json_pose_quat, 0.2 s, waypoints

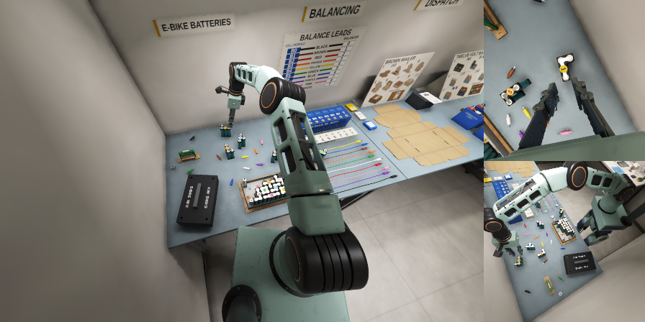R 671 275 120, -3 17 -99, 100 9 -1, 33. Base. Camera -9 142 752, 56 6 -83, 10 -99 0
{"arm": {"position": [0.671, 0.275, 0.120], "rotation": [0.066, -0.671, -0.736, -0.053], "gripper": 0.033}, "base": [0.000, 0.000, 0.000]}

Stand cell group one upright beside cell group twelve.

{"arm": {"position": [0.676, 0.278, 0.107], "rotation": [0.065, -0.670, -0.737, -0.060]}}
